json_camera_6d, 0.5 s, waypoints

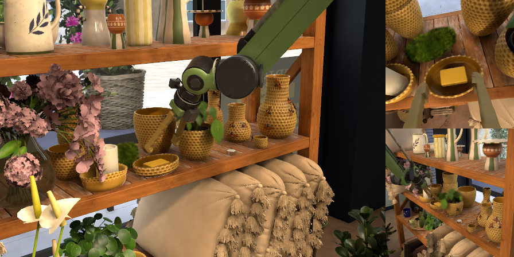R -84 43 1288, -40 68 61, 73 -17 66, 80. Camera 450, -1 -97 -25
{"arm": {"position": [-0.084, 0.043, 1.288], "rotation": [-0.557, -0.711, 0.431, 0.728, -0.168, 0.664], "gripper": 0.080}}

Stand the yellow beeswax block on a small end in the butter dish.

{"arm": {"position": [-0.103, 0.086, 1.330], "rotation": [-0.552, -0.699, 0.455, 0.748, -0.175, 0.640], "gripper": 0.080}}
